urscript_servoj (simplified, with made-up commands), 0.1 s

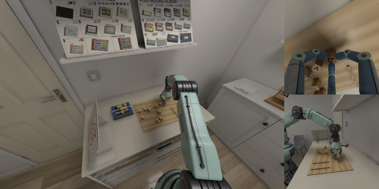R joints 27 62 54 3 59 121, 592 -306 34, 1 1 -100, -86 -51 -1, 25, tips 0 -21 132, 18 10 132, -17 10 132. Torso joints 311. Base. Camera 47 177 722, 70 -29 -65, -39 -92 0
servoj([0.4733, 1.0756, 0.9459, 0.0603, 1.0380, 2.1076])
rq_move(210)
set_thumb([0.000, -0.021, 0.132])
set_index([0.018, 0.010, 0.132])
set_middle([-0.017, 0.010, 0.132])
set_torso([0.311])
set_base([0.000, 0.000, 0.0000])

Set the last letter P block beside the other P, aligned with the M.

servoj([0.4730, 1.0624, 0.9506, 0.0601, 1.0463, 2.0823])
rq_move(237)
set_thumb([0.000, -0.016, 0.129])
set_index([0.010, 0.006, 0.128])
set_middle([-0.010, 0.006, 0.128])
set_base([0.000, 0.000, 0.0002])
